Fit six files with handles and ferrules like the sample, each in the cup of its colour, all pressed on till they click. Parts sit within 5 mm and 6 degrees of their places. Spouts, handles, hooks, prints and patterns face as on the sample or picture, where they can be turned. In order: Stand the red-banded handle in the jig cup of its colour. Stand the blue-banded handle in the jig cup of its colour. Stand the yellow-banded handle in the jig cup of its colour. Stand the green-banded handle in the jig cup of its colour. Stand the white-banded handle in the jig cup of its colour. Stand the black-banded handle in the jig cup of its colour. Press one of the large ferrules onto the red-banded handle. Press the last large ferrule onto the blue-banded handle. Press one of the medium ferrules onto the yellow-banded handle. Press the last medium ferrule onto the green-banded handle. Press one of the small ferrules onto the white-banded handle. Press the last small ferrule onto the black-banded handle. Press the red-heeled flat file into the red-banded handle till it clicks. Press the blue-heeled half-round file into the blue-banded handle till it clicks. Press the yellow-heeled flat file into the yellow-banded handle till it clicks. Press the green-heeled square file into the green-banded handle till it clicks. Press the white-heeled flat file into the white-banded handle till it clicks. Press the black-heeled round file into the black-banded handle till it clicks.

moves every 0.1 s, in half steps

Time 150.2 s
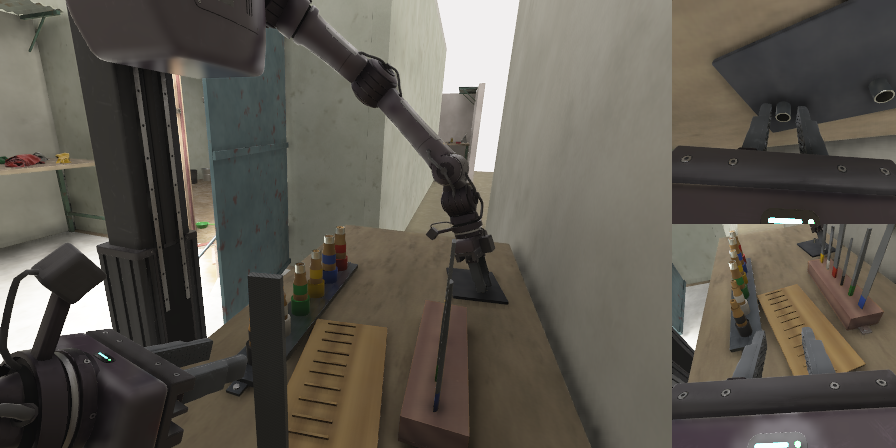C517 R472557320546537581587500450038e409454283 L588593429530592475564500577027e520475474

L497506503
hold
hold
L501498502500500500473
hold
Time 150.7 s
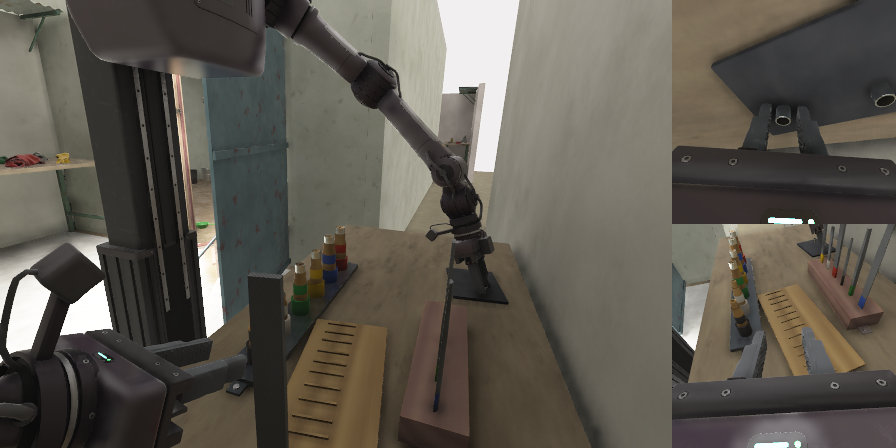C517 R472557320546537581587500450038e409454283 L588593430530592475564500577027e520475473

hold
hold
hold
hold
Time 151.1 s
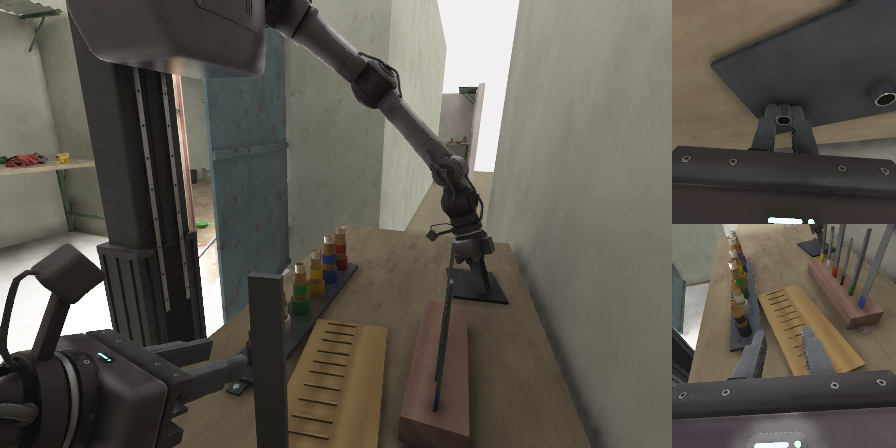C517 R472557320546537581587500450038e409454283 L588593429530592475564500577015e520475473

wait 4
L496496501
hold
hold
hold
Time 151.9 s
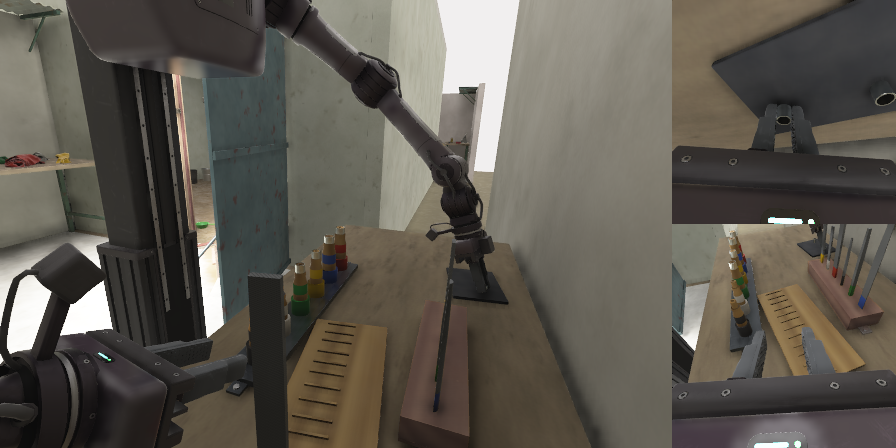C517 R472557320546537581587500450038e409454283 L588593429530592475564500577015e520475474

L498486501
L496472501
L485458498
L467452493500502500500
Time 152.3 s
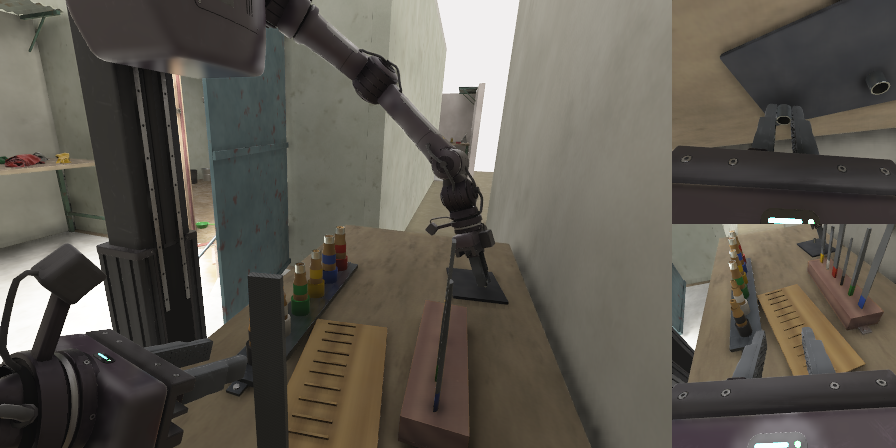C517 R472557320546537581587500450038e409454283 L587588429530592475564500577015e521471479

L446456484498506501500
L425468476498506501500
L408476468500508500500
L398480464501510502500
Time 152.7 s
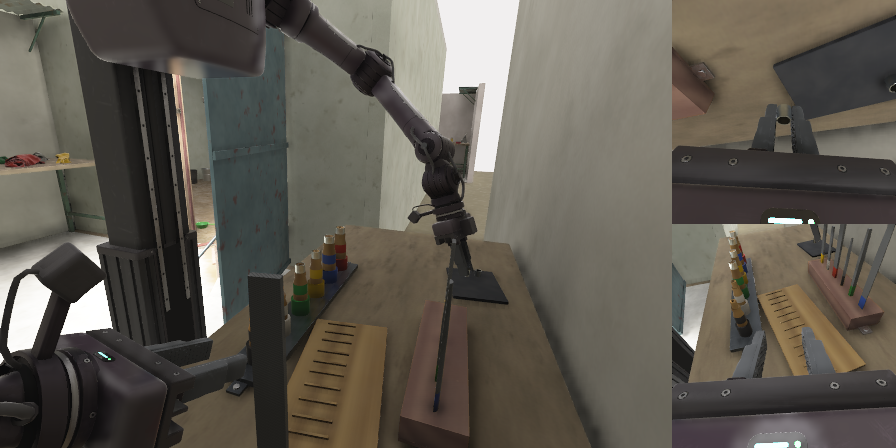C517 R472557320546537581587500450038e409454283 L572580424529592474567500574015e519466491

L396484463501510502500
L396484463500508500500
L396484463500508500500
L397484465500510500500e499502502
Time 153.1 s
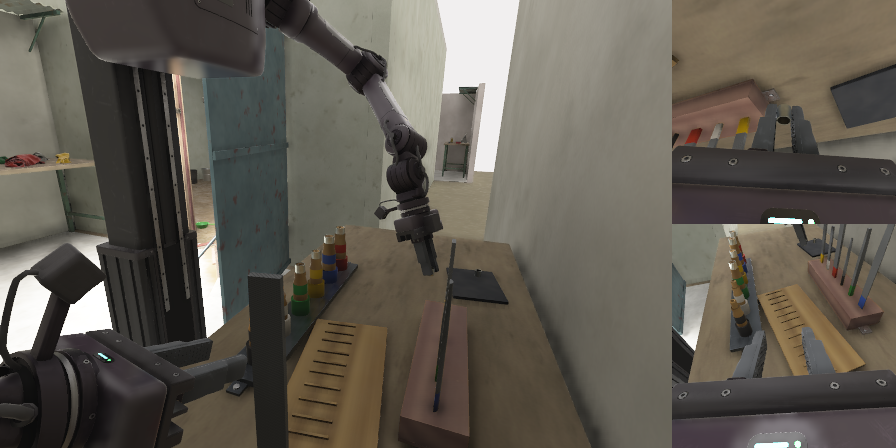C517 R472557320546537581587500450038e409454283 L551577416527592472572500570015e517466495

L397484465500510500500
L398482462498508501500
L396482463498508501500
L397484465500510500500
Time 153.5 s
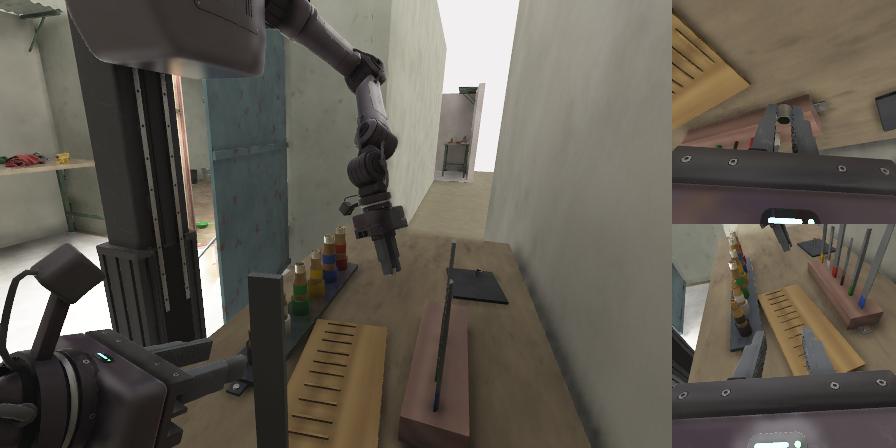C517 R472557320546537581587500450038e409454283 L529573408525592470576500565015e516468495

L397484465500510500500
L397484465500510500500
L397484465500508500500
L397482465498508501500
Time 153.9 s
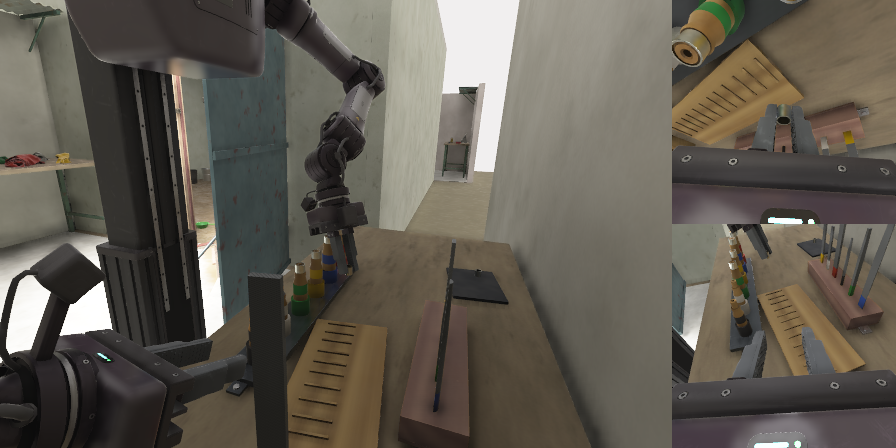C517 R472557320546537581587500450038e409454283 L503569398523592469581500558015e515474490

L397482465498510501500
L397484467500510500500
L408486468500508500500
L422486472500506500500
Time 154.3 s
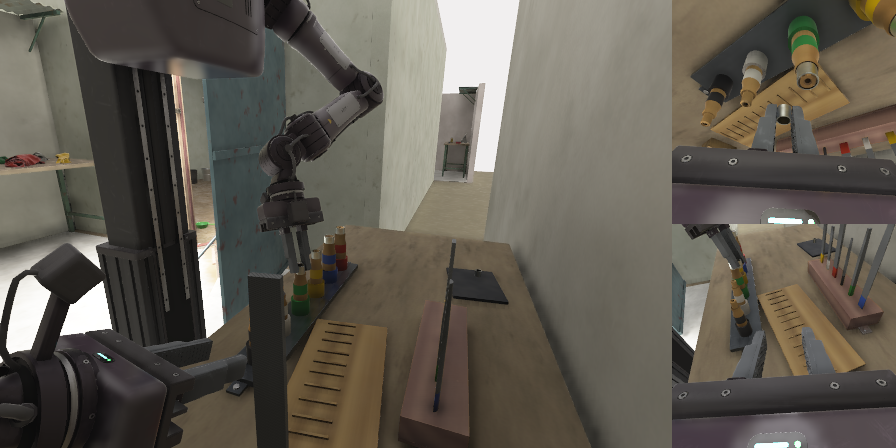C517 R472557320546537581587500450038e409454283 L481565390521592467585500553015e513482480

L445490482500504500500
L466494491498504501500
L485498498
hold
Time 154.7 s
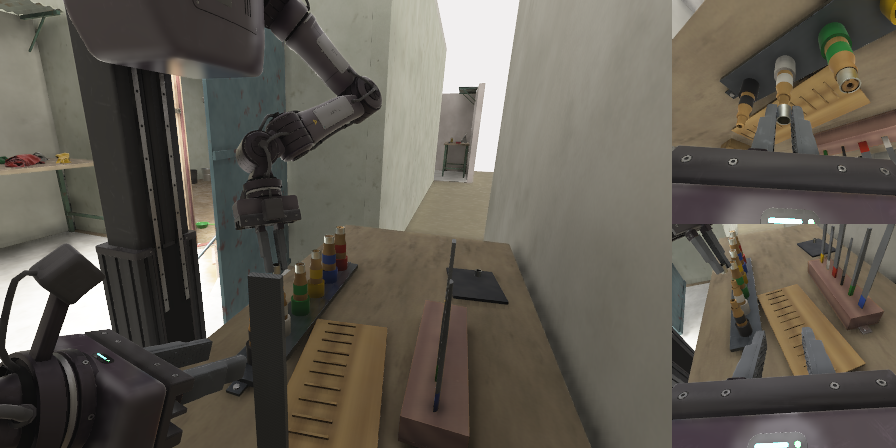C517 R472557320546537581587500450038e409454283 L473564387520592466586500550015e512485475

hold
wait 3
L499500502
hold
hold
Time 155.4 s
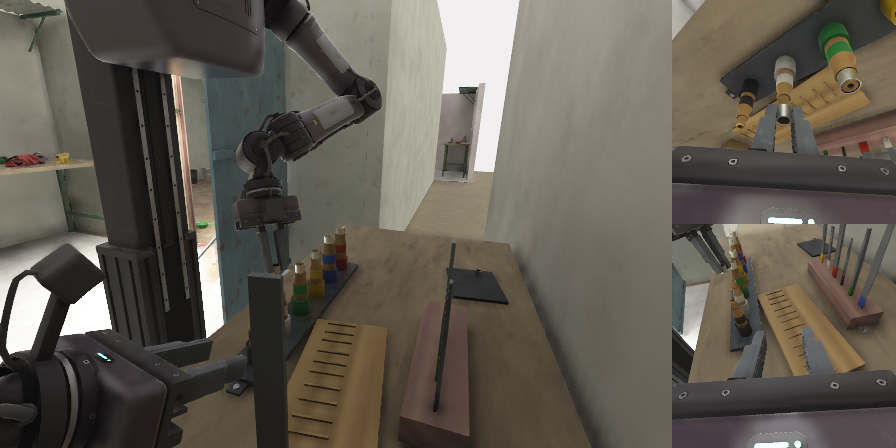C517 R472557320546537581587500450038e409454283 L473564387519592466586501550015e512485475

L504506493
L510512483
L508512483
L506512490
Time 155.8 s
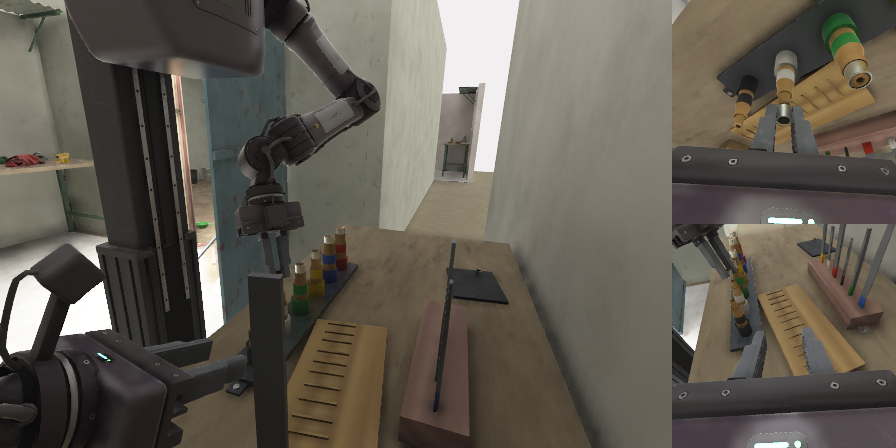C517 R472557320546537581587500450038e409454283 L475566384519592466586500550015e511486473

L503512495
L500514500
L499518502
L501524504
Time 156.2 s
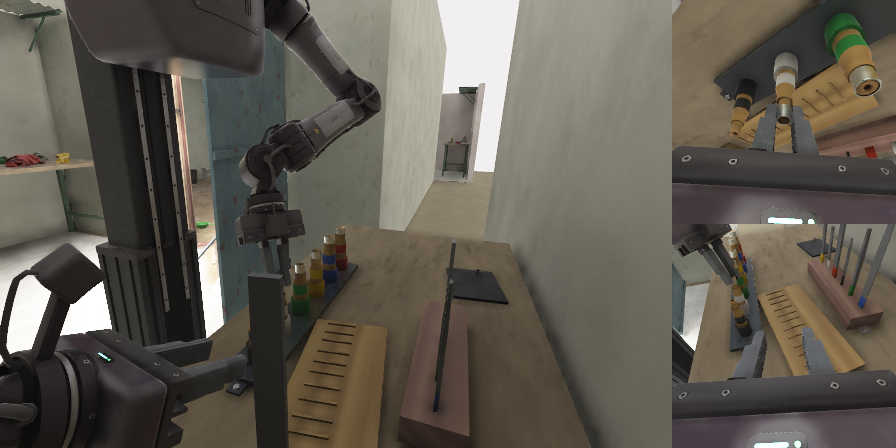C517 R472557320546537581587500450038e409454283 L475570383519592466586500550015e511486471

L499526502
L499528502
L499526504
L500532506
